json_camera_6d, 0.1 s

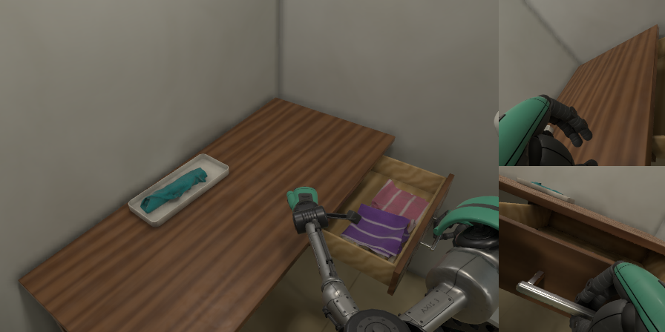R 632 235 1313, -49 70 52, -72 -66 20, 0, tips 16 41 122, 21 51 123, 5 45 120, -10 43 56, -22 42 51. L 156 129 1067, 3 52 85, -2 86 -52, 22, tips 15 -28 124, 24 -65 125, 6 -66 125, -10 -40 66, -21 -39 59. Base. Camera 1708, -4 -78 -62
{"right": {"position": [0.632, 0.235, 1.313], "rotation": [-0.482, 0.277, -0.831, -0.724, -0.661, 0.199], "gripper": 0.000, "thumb": [0.016, 0.041, 0.122], "index": [0.021, 0.051, 0.123], "middle": [0.005, 0.045, 0.120], "ring": [-0.010, 0.043, 0.056], "little": [-0.022, 0.042, 0.051]}, "left": {"position": [0.156, 0.129, 1.067], "rotation": [0.999, 0.002, -0.040, -0.023, 0.855, -0.518], "gripper": 0.022, "thumb": [0.015, -0.028, 0.124], "index": [0.024, -0.065, 0.125], "middle": [0.006, -0.066, 0.125], "ring": [-0.010, -0.040, 0.066], "little": [-0.021, -0.039, 0.059]}, "base": [0.000, 0.000, 0.000]}

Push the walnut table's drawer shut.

{"right": {"position": [0.612, 0.223, 1.324], "rotation": [-0.485, 0.280, -0.829, -0.726, -0.657, 0.203], "gripper": 0.000, "thumb": [0.020, 0.073, 0.104], "index": [0.020, 0.039, 0.117], "middle": [0.005, 0.038, 0.115], "ring": [-0.011, 0.042, 0.056], "little": [-0.021, 0.042, 0.052]}, "left": {"position": [0.155, 0.129, 1.067], "rotation": [0.999, 0.001, -0.041, -0.022, 0.856, -0.517], "gripper": 0.023, "thumb": [0.015, -0.028, 0.125], "index": [0.024, -0.066, 0.126], "middle": [0.006, -0.066, 0.125], "ring": [-0.010, -0.040, 0.066], "little": [-0.021, -0.040, 0.059]}, "base": [0.000, 0.000, 0.000]}
